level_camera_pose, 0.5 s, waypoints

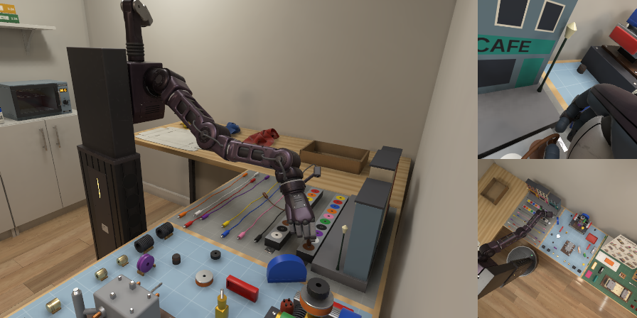R 190 434 618, 25 97 1, 4 0 -100, 7, tips 15 25 90, 15 54 92, 5 36 62, -8 34 55, -18 34 49. Base. Camera 490, 1 35 94, 100 -3 0
R547608404525597501504500400007t500500500i500500500m500500500r500500500l500500500 B500500500

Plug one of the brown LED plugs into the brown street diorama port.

R548609405525597501504500400001t500504500i500495500r500500499l500499501
